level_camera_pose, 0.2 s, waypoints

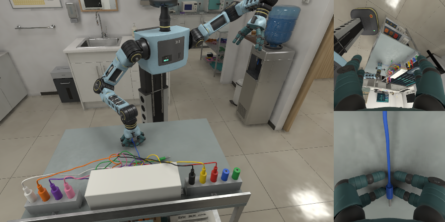R -187 742 737, 1 100 1, -93 1 -36, 13, tips 19 -14 109, 19 15 108, -19 15 109, -19 -15 109. L 409 268 977, -33 91 -23, 57 0 -82, 112, tips 19 66 131, 19 -66 131, -19 -66 131, -19 66 131. Base. Camera 734, 0 57 82, 100 1 0
R453685434501600501407501464013t500500500i500500500m500500500r500500500 L602567494467591477557500418112t500500500i500500500m500500500r500500500 B500500500

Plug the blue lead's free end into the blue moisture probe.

R453686434501600501407501464006t500505501i500496501m500496501r500505501
